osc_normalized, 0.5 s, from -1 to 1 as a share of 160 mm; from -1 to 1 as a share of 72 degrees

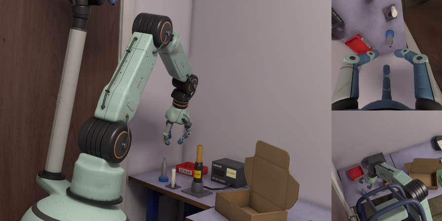R 418 308 178, 5 30 -95, -80 59 14, 42, tips 0 -29 146, 25 14 147, -26 14 147. Base. Camera -690 -1282 633, 55 82 -17, 83 -55 6

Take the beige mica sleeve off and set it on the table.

[0.104, -0.495, 0.238, -0.141, 0.069, -0.241, 0.53, 0.000, 0.023, -0.003, -0.027, -0.014, -0.003, 0.034, -0.016, -0.009, 0.000, 0.000, 0.000]
